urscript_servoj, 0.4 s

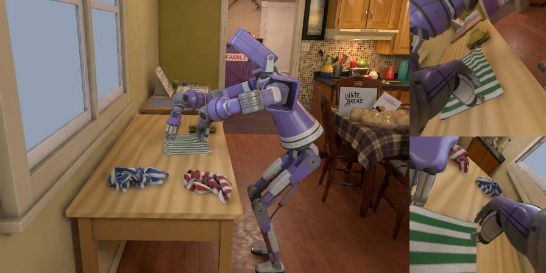R joints 97 6 -64 64 72 -62 -32, 604 111 885, 14 0 -99, 21 98 3, 26, tips 15 26 124, 21 67 125, 4 68 125, -13 69 121. L joints 126 61 -116 116 109 -35 -38, 438 134 873, 1 -5 -100, -23 97 -5, 26, tips 15 -27 124, 21 -68 125, 4 -67 125, -12 -68 122. Torso joints 390. Base. Camera 475 1876 1450, -2 -95 -30, -100 2 2
servoj([1.6908, 0.1061, -1.1163, 1.1196, 1.2599, -1.0859, -0.5648]) # right
rq_move(185) # right
set_thumb([0.015, 0.026, 0.124]) # right
set_index([0.021, 0.067, 0.125]) # right
set_middle([0.004, 0.068, 0.125]) # right
set_ring([-0.013, 0.069, 0.121]) # right
servoj([2.2069, 1.0677, -2.0258, 2.0206, 1.9042, -0.6165, -0.6609]) # left
rq_move(186) # left
set_thumb([0.015, -0.027, 0.124]) # left
set_index([0.021, -0.068, 0.125]) # left
set_middle([0.004, -0.067, 0.125]) # left
set_ring([-0.012, -0.068, 0.122]) # left
set_torso([0.390])
set_base([0.000, 0.000, 0.0000])

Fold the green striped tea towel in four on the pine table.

servoj([1.6948, 0.0785, -1.1172, 1.0803, 1.2610, -1.0795, -0.5852]) # right
rq_move(186) # right
set_ring([-0.013, 0.068, 0.121]) # right
servoj([2.2017, 1.0608, -2.0184, 2.0149, 1.9144, -0.6243, -0.6790]) # left
set_thumb([0.015, -0.026, 0.125]) # left
set_ring([-0.012, -0.067, 0.122]) # left
